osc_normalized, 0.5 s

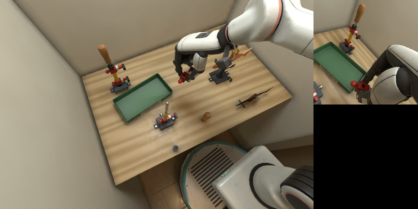R 584 70 232, -8 11 -99, 97 25 -5, 4, tips 22 49 176, 22 84 178, 10 64 89, -15 61 80, -31 59 73. Base. Camera 376 336 711, 32 -21 -92, -57 -82 -1

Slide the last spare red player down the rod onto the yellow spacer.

[-0.253, 0.256, 0.198, 0.017, -0.050, -0.382, 1.00, -0.003, -0.032, 0.013, -0.004, 0.026, 0.012, 0.000, 0.000, 0.000, 0.000, 0.000, 0.000, 0.000, 0.000, 0.000, 0.000, 0.000, 0.000]
